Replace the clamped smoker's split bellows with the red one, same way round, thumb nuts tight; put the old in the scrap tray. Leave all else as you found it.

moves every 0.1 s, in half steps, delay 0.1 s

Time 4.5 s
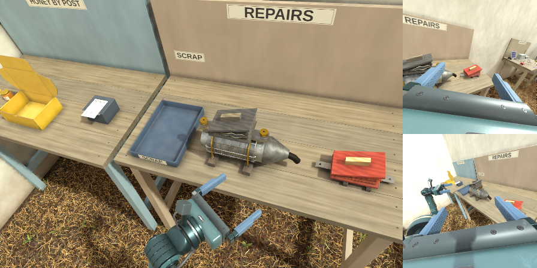C548 R602625275440518578580504560110e678676226 L506648331579508561561503421110e446716286

hold
B500501500
B502503501
B503506502
B505510502
B507513503
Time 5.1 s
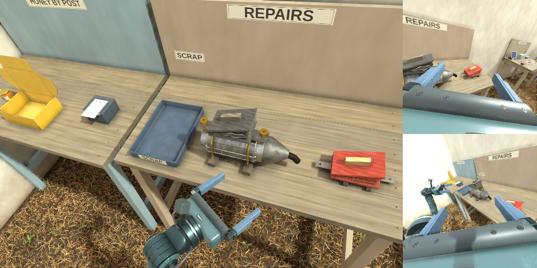C548 R600625277440518578580504560110e677676229 L505648332578508562562503421110e444716288

B509517504
B510520505
B511522506
B512524506
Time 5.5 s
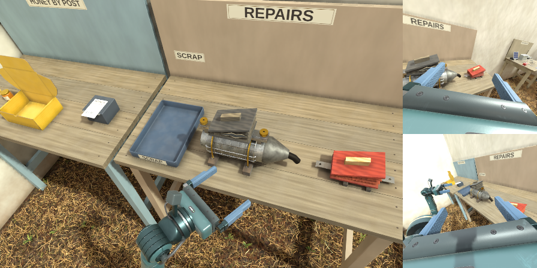C548 R596625283439518577579504561110e673676236 L500648338578508562562503422110e440716292

B514527507
B515530507
B516532508
B517534508
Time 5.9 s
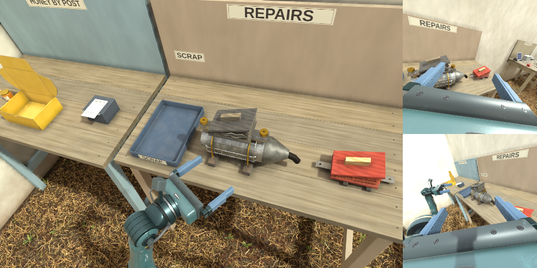C548 R586625296438518576578504563110e663676252 L489648349576508564564503423110e429716303

B518535509
B519537509
B520539510
B520539510
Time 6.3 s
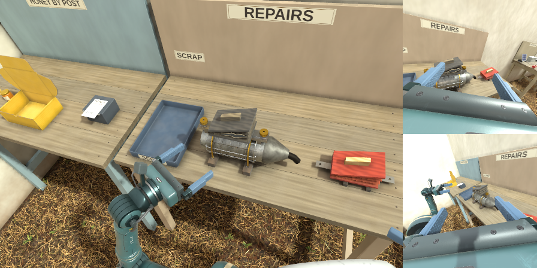C548 R574625311436518574576504565110e652676270 L476648361575508566566503425110e417716314

B520540510
B520540510
B520541510
B520540510
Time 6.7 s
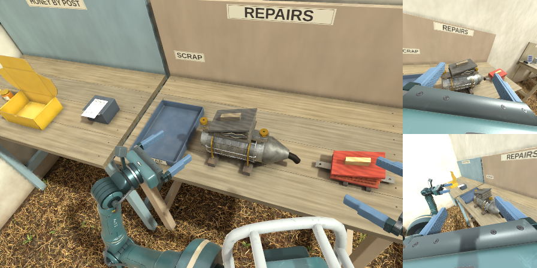C548 R561625328433518572574504567110e640676289 L461648375572508568568503427110e403716326

B520540510
B520539510
B519538509
B518537509
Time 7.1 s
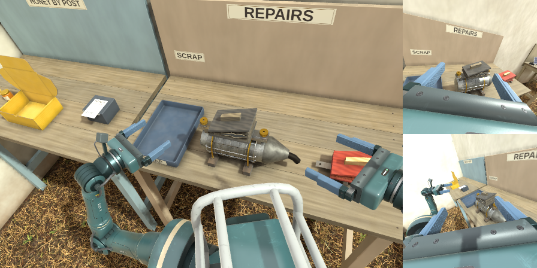C548 R548625342431518571572504569110e630676303 L447648386571508570570503429110e392716335

B518536509
B517534509
B516531508
B515529507
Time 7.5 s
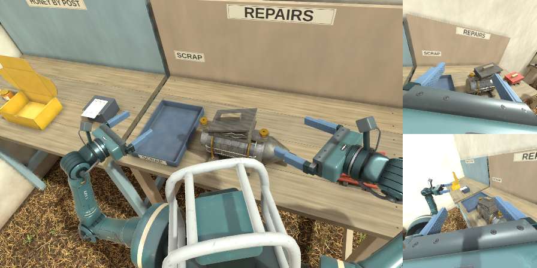C548 R534625358429518568570504571110e616676323 L431648399569508572572503431110e377716347

B514527506
B513525506
B511522506
B510519505
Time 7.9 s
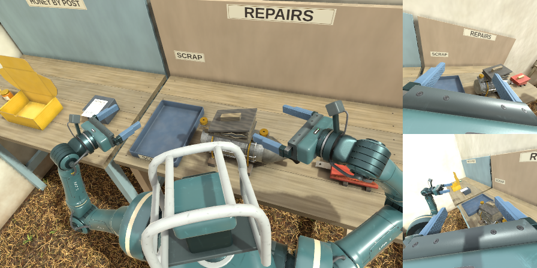C548 R524625368428518567569504573110e607676334 L421648407567508574574503432110e368716353

B508516504
B506513503
B505510502
B503506502
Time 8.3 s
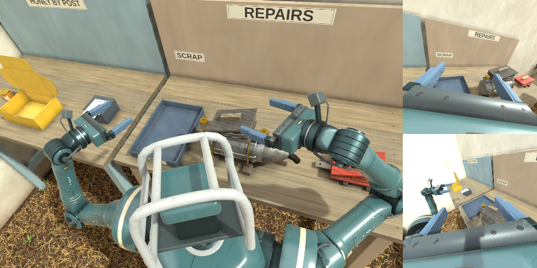C548 R518625373427518566568504573110e602676340 L414648412566508574574503433110e363716357

hold
hold
hold
hold
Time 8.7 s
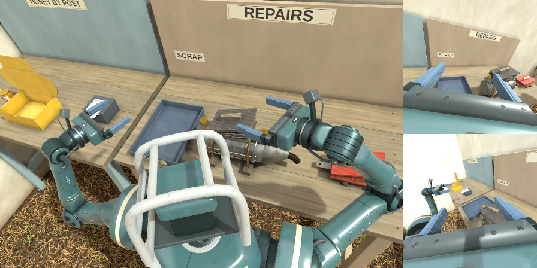C548 R517625374427518566568504574110e601676340 L414648412566508575575503433110e362716357

hold
hold
R498504498494494496460 L514494503502510506460
R496512496483488491460 L533488506509522513460
R496520494467478484460 L559478510516540525460
